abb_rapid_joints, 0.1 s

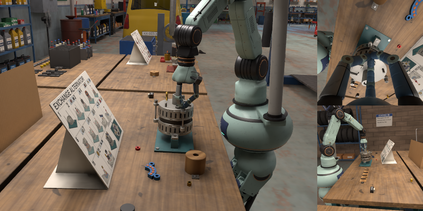R joints -49 17 105 -5 55 55, 306 347 175, 0 0 -100, 100 -5 0, 0, tips 0 -6 144, 10 4 144, -5 5 144. Torso joints 309. Base. Camera 358 1418 536, 4 -95 -32, -100 -5 3
MoveAbsJ [-49.0,17.0,104.7,-4.9,54.6,54.8], vmax, fine, tool0;
g_MoveTo 0.2;
Set_thumb [0.0,-6.4,143.5];
Set_index [9.5,3.7,144.4];
Set_middle [-5.4,5.4,144.1];
Set_torso [308.7];
Set_base [0.0,0.0,0.0];

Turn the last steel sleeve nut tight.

MoveAbsJ [-49.1,17.5,104.6,-4.9,54.2,56.2], vmax, fine, tool0;
g_MoveTo 20.4;
Set_thumb [0.0,10.4,131.8];
Set_index [-15.9,-9.3,124.5];
Set_middle [16.6,-9.5,123.9];
